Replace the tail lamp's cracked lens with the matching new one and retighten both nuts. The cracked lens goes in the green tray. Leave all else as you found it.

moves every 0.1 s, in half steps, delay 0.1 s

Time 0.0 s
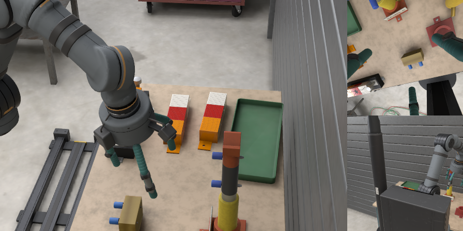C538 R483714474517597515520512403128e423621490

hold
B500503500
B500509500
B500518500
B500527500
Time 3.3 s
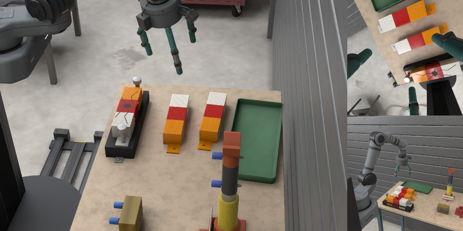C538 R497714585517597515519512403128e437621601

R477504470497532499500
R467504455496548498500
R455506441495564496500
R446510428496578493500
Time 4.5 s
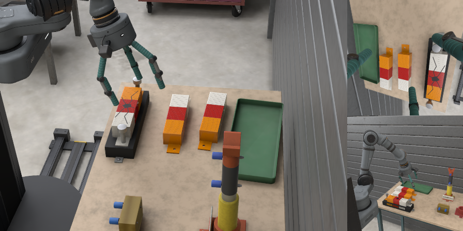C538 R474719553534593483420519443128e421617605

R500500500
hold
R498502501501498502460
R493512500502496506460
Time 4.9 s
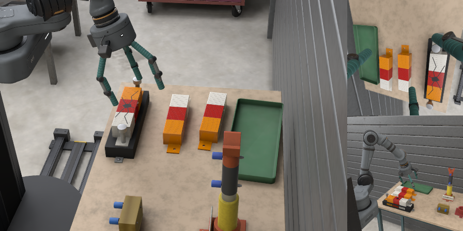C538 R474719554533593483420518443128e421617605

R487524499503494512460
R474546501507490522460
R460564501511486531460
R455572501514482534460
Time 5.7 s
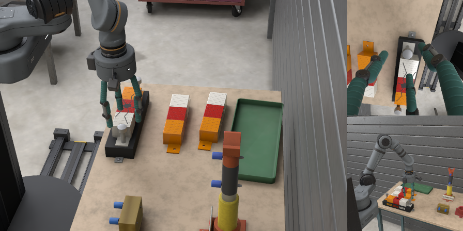C538 R462740553502600500428501431067e434624588

hold
hold
hold
R500506500499502498500
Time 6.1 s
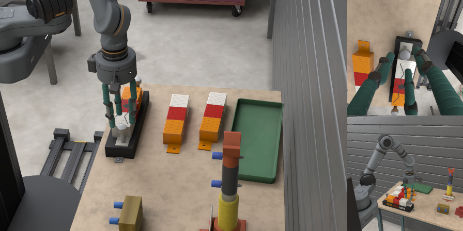C538 R461741554500600500428500430046e435625586

R500516500
R500526500500504500500
R500530500500504500486
R500526500
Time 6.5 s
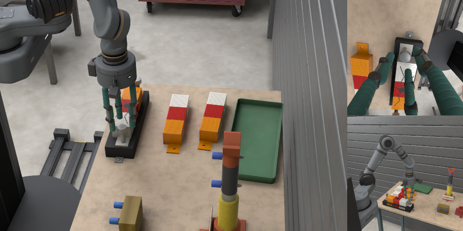C538 R461745553500600500427500432046e436627585

R500518500500498500468
R500510500500484500500
R502504499500464500500
R500500500500432500500
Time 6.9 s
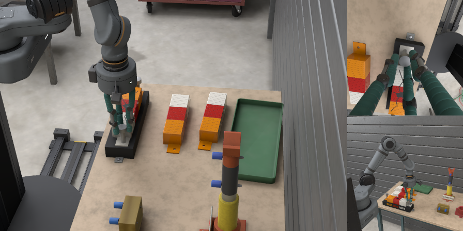C538 R461748553500600500433500426026e438629583

R501500502500404500500
R501500502500392500500
R500500500500392500500
R500500500500390500500
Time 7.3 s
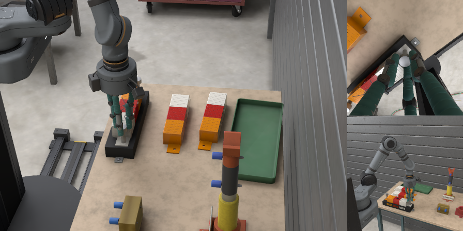C538 R461748553500600500498500400024e439628582

R500500500502392499500
R500500500502392499500
R500500500502390499500
R500500500502390499500
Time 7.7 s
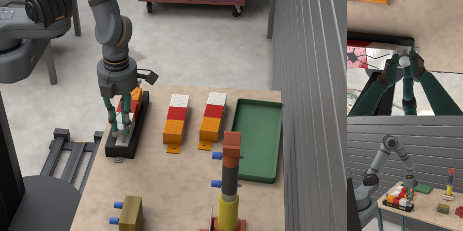C538 R461748553499600499579500439024e439627580

R500500500502390499500
R500500500502392499500
R500500500502392499500
R500500500502390499500
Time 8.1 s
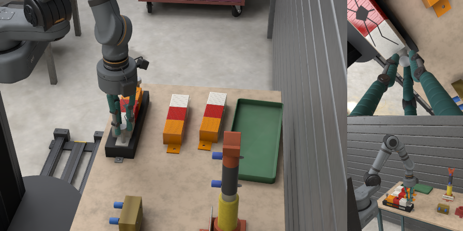C538 R461748553500600499600500508024e439626578

R500500500502390499500
R500500500503390501500
R500500500503392501500
R500500500503392501500
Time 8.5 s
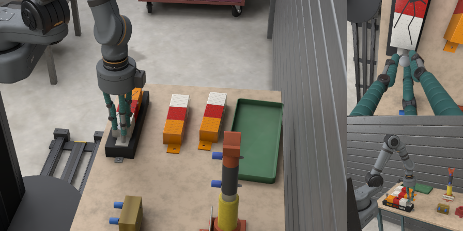C538 R461748554500600499561500579024e438625576

R500500500502390499500
R500500500500390500500
R500500500500392500500
R500500500500392500500
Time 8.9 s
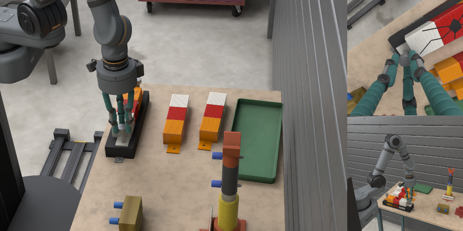C538 R461748554500600500483500598024e438624574

R500500500500390500500
R500500500500390500500
R500500500500390500500
R500500500500390500500
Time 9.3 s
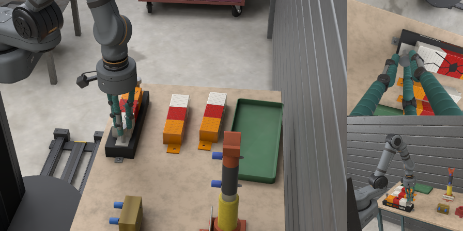C538 R461748554500600500416500554024e437624572

R500500500500394500500
R500500500500408500500
R500500500500426500500
R500500500500456500500
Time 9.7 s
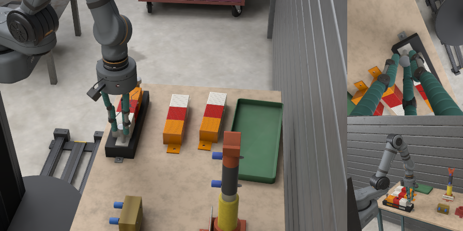C538 R461748554500600500403500476024e435624569

hold
hold
R500500500501520502510
R500500500501542502500
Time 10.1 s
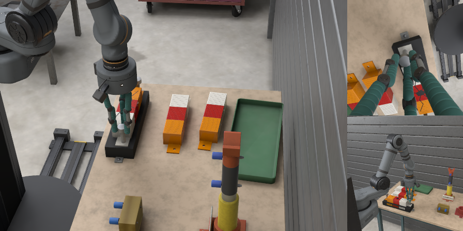C538 R461748554500600500404500472024e435624569

R500500500500572500500
R500500500500596500500
R498500501500606500500
R500500500500610500500
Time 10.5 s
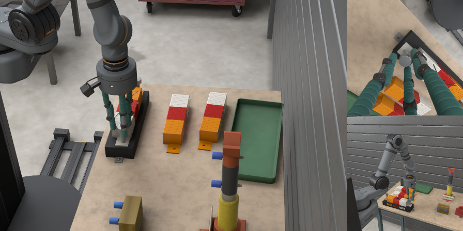C538 R461748553500600500405500531034e436624570

R500500500498610501500
R500500500498608501500
R500500500500608500500
R500500500500610500500
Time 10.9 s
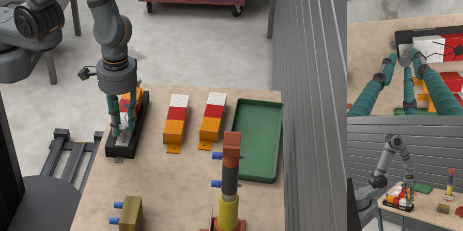C538 R461748554500600500459500591034e437624572

R500500500501610502500
R500500500500608500500
R500500500498610501500
R500500500498608501500
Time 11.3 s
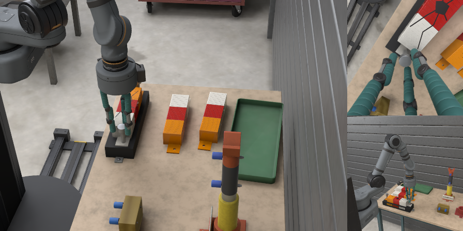C538 R461748554500600500549500587034e438624575

R500500500500608500500
R500500500500610500500
R500500500498610501500
R501500502498608501500
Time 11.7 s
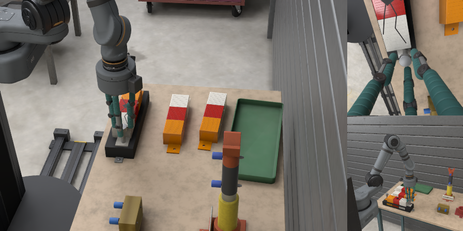C538 R461748553500600500595500532034e438625576

R501500502500608500500
R500500500500610500500
R499500498500610500500
R500500500500610500500
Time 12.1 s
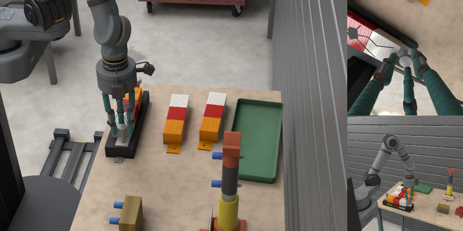C538 R461748554500600500587500451034e438626578

R501500502499608503500
R502500499499608503497
R500500500498610501500
R500500500498610501500
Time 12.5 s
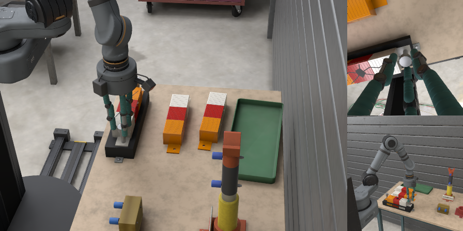C538 R461748553500600500512500401031e439627581

R500500500500610500500
R500500500500606500500
R500500500500590500500
R500498500498566501483
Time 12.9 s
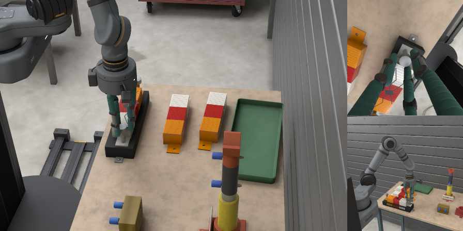C538 R461748554500600500445500416031e438628582

R500500500498522501500
R500500500500476500500
R500500500500434500500
R500500500500404500500
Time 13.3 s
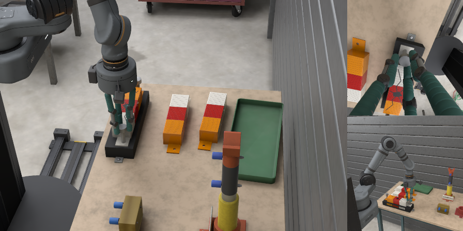C538 R461748553500600500449500414025e438628583

R500500500500392500500
R500500500500390500500
R500500500500390500500
R500500500502390499500
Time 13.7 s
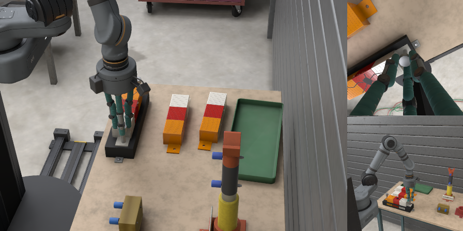C538 R461748553500600500529500404024e438627581

R500500500502392499500
R500500500502392499500
R500500500502390499500
R500500500502390499500
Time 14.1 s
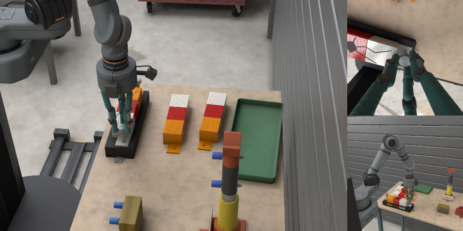C538 R461748553500600499585500448024e438626580

R500500500502392499500
R500500500502392499500
R500500500502392499500
R500500500500390500500
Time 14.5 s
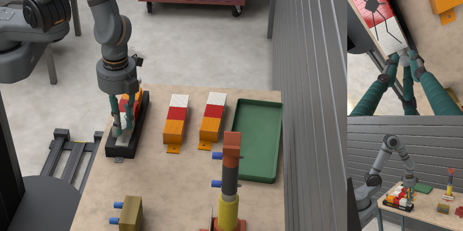C538 R461748553500600500596500528024e438625578

R500500500500390500500
R500500500502392499500
R500500500500390500500
R500500500500390500500
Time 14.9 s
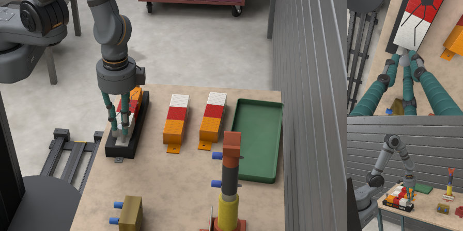C538 R461748553500600500544500590024e438624575

R500500500500392500500
R500500500500392500500
R500500500500390500500
R500500500500390500500
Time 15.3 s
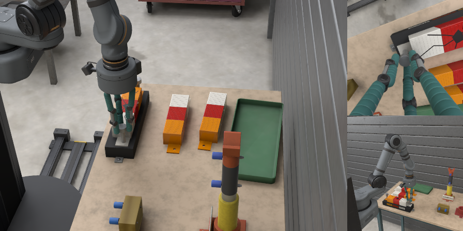C538 R461748554500600500453500588024e437624573

R500500500500390500500
R500500500500392500500
R500500500500392500500
R500500500501394502500
